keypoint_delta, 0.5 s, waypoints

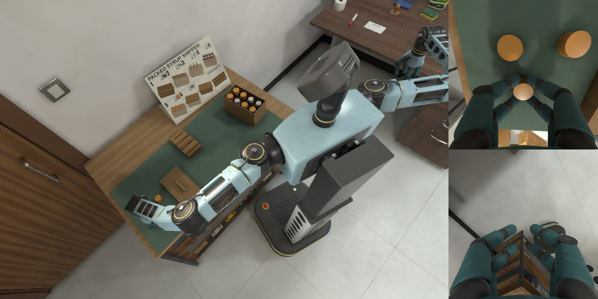R 739 979 866, 0 100 0, 16 0 -99, 20, tips 19 -18 131, 19 18 131, -19 18 131, -19 -18 131. L -445 1120 255, 1 100 0, 64 -1 77, 8, tips 19 12 130, 19 -12 130, -19 -12 130, -19 13 130. Base. Camera 1148, -11 88 47, 99 12 0

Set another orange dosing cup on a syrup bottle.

R500500501500501503502500494i500500500m500500500r500500500 L541450560493500494503500506t500496498i500507496m500508497r500492496 B500500500
